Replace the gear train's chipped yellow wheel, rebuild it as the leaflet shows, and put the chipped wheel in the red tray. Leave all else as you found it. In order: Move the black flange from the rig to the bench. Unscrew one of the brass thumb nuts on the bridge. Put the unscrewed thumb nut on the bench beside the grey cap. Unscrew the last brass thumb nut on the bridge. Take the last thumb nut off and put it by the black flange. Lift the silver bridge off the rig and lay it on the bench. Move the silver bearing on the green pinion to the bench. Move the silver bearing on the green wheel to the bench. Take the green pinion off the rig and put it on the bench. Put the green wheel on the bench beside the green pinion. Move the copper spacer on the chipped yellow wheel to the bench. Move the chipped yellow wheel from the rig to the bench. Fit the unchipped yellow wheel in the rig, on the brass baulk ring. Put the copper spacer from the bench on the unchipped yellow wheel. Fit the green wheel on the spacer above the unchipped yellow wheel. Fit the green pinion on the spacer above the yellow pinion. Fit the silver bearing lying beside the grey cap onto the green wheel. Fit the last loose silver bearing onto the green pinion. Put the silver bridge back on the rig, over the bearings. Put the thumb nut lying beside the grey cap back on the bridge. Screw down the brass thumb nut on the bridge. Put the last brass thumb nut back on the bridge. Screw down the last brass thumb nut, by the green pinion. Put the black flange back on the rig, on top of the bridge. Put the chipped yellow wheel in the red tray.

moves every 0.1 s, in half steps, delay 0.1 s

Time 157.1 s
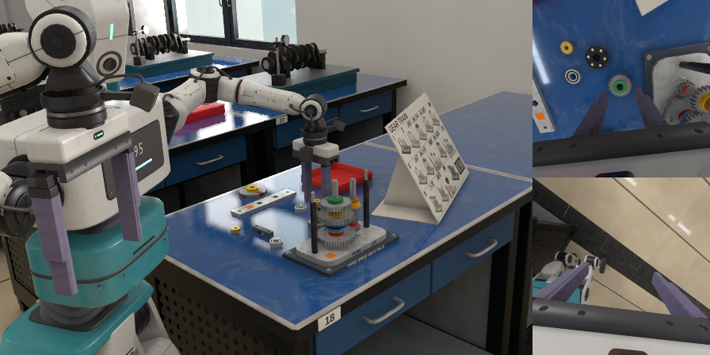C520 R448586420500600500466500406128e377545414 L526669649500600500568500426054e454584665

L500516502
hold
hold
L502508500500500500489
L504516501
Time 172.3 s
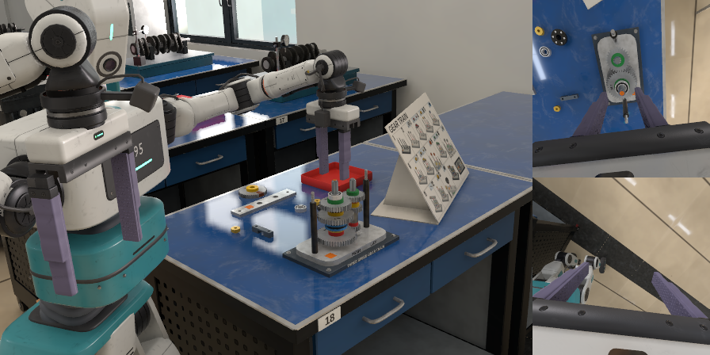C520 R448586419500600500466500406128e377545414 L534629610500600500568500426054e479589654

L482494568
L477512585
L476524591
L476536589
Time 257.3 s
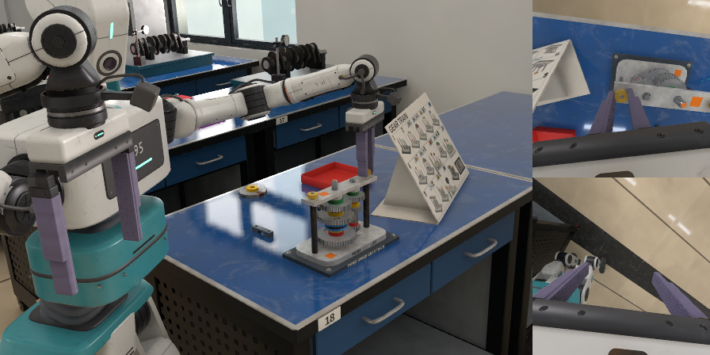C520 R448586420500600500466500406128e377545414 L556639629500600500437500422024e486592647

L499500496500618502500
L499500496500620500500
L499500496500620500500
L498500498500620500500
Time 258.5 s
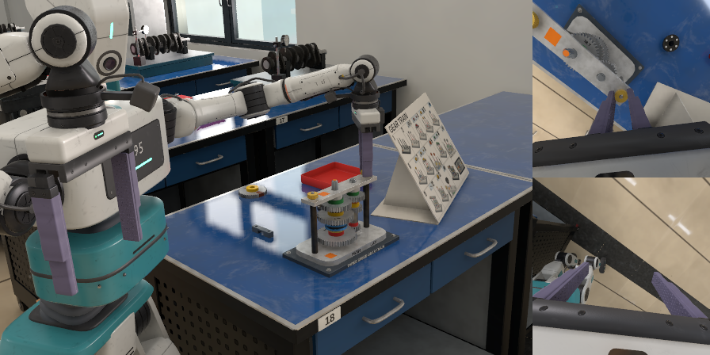C520 R448586420500600500466500406128e377545414 L556639629501600500494500600025e486591648

L498500498500406502500
L500502500500386500500
L500500500500384500500
L500500500500384500500
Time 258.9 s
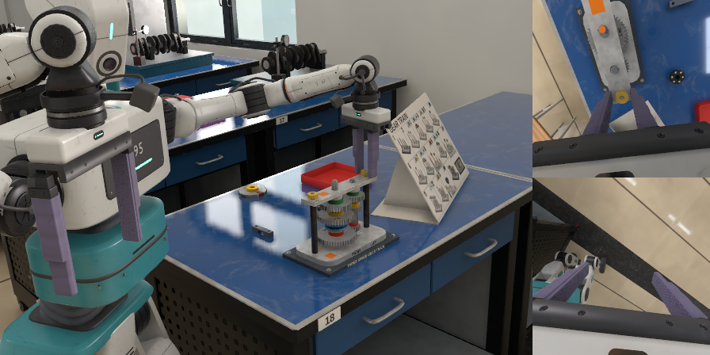C520 R448586420500600500466500406128e377545414 L556639628500600500425500566036e486591647

L500500500500384500500
L500500500500384500500
L500500500500382500500
L500500500500382500500
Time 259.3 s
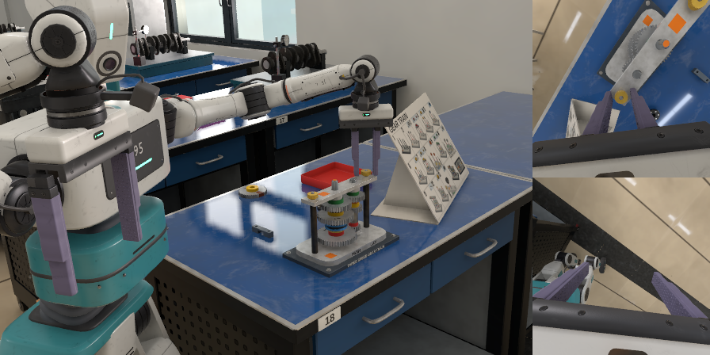C520 R448586419500600500466500406128e377545414 L556639628500600500400500494036e486592647

L500500500500384500500
L500500500500384500500
L500500500500384500500e495498503
L500500500500384498500
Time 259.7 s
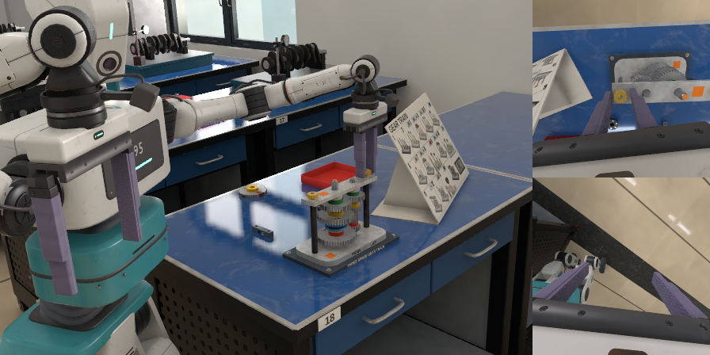C520 R448586419500600500466500406128e377545414 L556639628500600500452500412036e487592647

L500500500500384500500
L500500500500384500500
L500500500500382500500
L500500500500382500500
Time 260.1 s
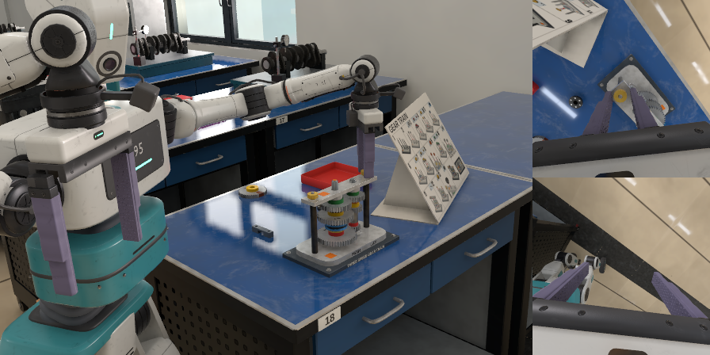C520 R448586419500600500466500406128e377545414 L556639628500600500528500404036e487592647

L500500500500384500500
L500500500500384500500
L500500500500384500500
L500500500500384500500
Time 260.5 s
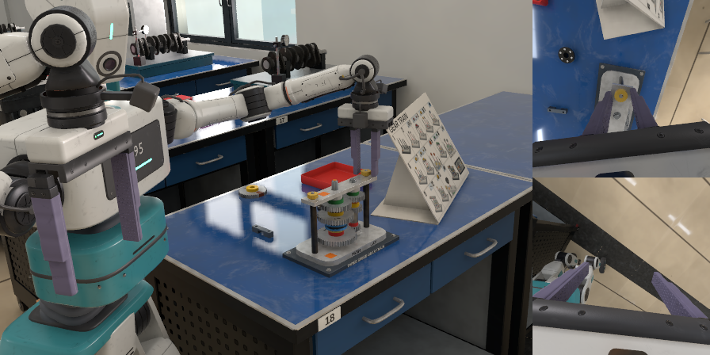C520 R448586419500600500466500406128e377545414 L556639628500600500596500472036e487593647

L500500500500384500500
L500500500500384500500
L500500500500392502477e502496498
L500500500500432502500
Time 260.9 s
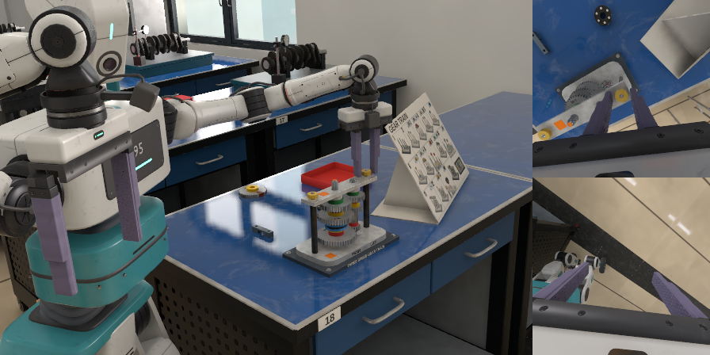C520 R448586419500600500466500406128e377545414 L556639628500600500588500547036e487594647

L500500500500476500500
hold
hold
hold
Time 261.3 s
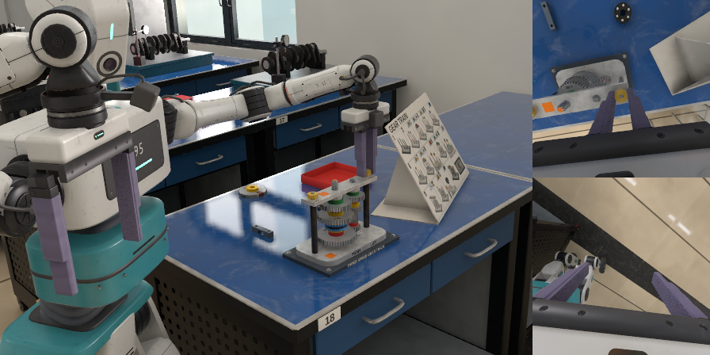C520 R448586420500600500466500406128e377545414 L556639628500600500577500564024e487593647

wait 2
L498500500500550500500
L498500500500600500500
L498500500500618500500
L498500500500620500500
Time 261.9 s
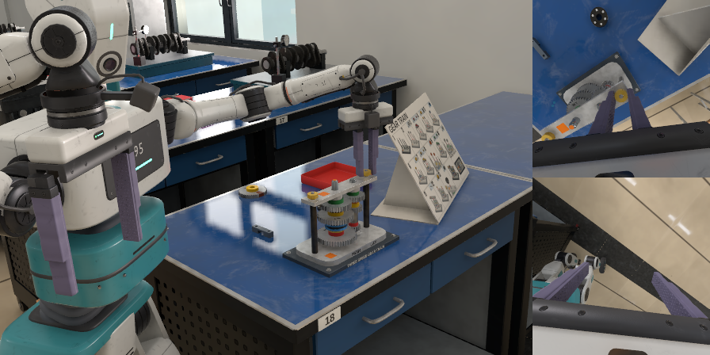C520 R448586419500600500466500406128e377545414 L556639628500600500598500521024e487593647

L498500500500618500500
L498500500500618500500
L500500500502618500500
L500500498502618500500
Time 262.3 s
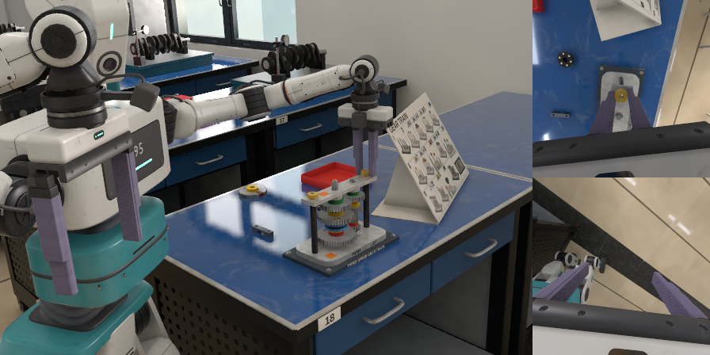C520 R448586420500600500466500406128e377545414 L556639628500600500570500428024e486593647

L500500498500618500500
L500500498500618502500
L500500498500618502500
L500500498500616500500
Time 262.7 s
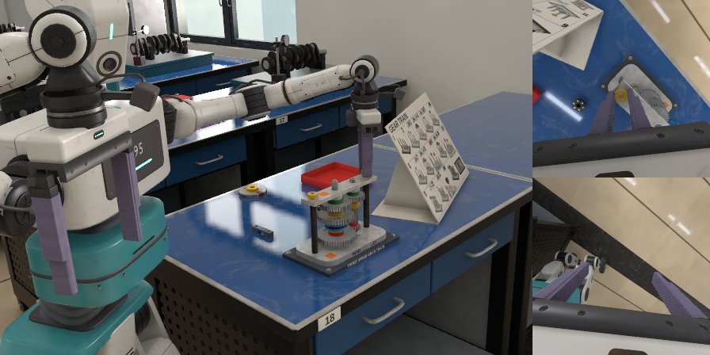C520 R448586420500600500466500406128e377545414 L556639629500600500487500401024e487592647

L500500498500616500500
L501500496500618500500
L501500496500618500500
L501500496500618500500
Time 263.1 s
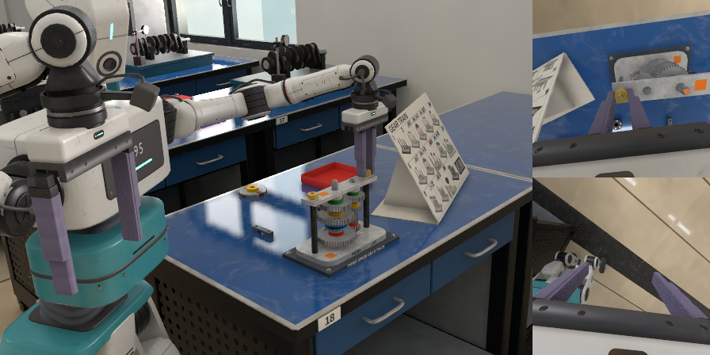C520 R448586420500600500466500406128e377545414 L556639629500600501421500439024e486592647

L499500496500618500500
L499500496500618502500
L499500496500618502500
L499500496498616502500
